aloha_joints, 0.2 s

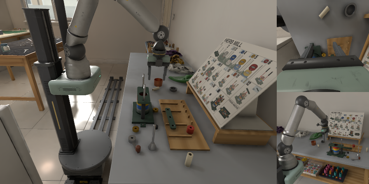R joints 32 26 20 106 -12 50 85, 511 -137 929, 0 0 -100, 100 -3 0, 68. Torso joints 484. Base. Camera 398 -891 1240, 2 88 -47, 100 -1 3
[0.557, 0.459, 0.347, 1.854, -0.204, 0.865, 1.489, 0.62, 0.484, 0.000, 0.000, 0.000]

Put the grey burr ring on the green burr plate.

[0.463, 0.545, 0.333, 1.763, -0.220, 0.868, 1.575, 0.62, 0.484, 0.000, 0.000, 0.000]
